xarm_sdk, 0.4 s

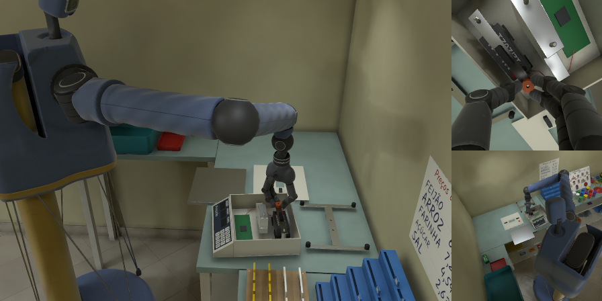R 684 -475 86, 1 0 -100, -44 90 0, 13, tips 0 -19 176, 15 16 177, -15 16 177. Base. Camera -78 -1553 1048, 39 78 -49, 89 -45 -1
arm.set_servo_cartesian([683.9, -474.9, 86.0, -180.0, 0.6, -153.9])
arm.set_gripper_position(71)
arm.move_thumb(0.0, -19.1, 175.9)
arm.move_index(15.2, 16.1, 177.0)
arm.move_middle(-15.2, 16.0, 177.3)
base.move(0.0, 0.0, 0.0)

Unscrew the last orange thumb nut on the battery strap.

arm.set_servo_cartesian([685.8, -473.7, 86.4, -179.7, 0.0, -108.7])
arm.set_gripper_position(0)
arm.move_thumb(0.0, -9.5, 172.0)
arm.move_index(15.2, 9.9, 175.2)
arm.move_middle(-15.2, 10.6, 175.1)
